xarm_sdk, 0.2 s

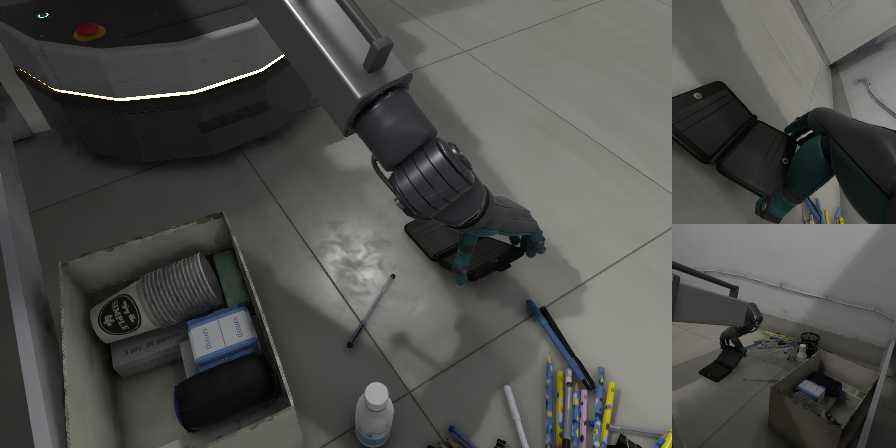R 751 201 55, 25 3 -97, -3 100 2, 93, tips 14 -10 121, 21 101 120, 4 102 122, -12 97 119, -28 96 101. Camera 992 -187 622, -56 31 -77, 51 86 -2
arm.set_servo_cartesian([750.6, 200.8, 55.4, 178.8, 14.3, -178.4])
arm.set_gripper_position(850)
arm.move_thumb(14.3, -9.9, 121.1)
arm.move_index(20.9, 101.3, 119.7)
arm.move_middle(3.7, 102.1, 122.5)
arm.move_ring(-12.4, 96.6, 119.4)
arm.move_little(-27.8, 95.8, 101.4)

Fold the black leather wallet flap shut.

arm.set_servo_cartesian([740.3, 201.1, 69.3, 178.6, 12.7, -178.4])
arm.move_thumb(14.0, -8.5, 121.2)
arm.move_index(20.9, 100.9, 119.9)
arm.move_middle(3.8, 99.4, 122.6)
arm.move_little(-27.8, 95.6, 102.1)
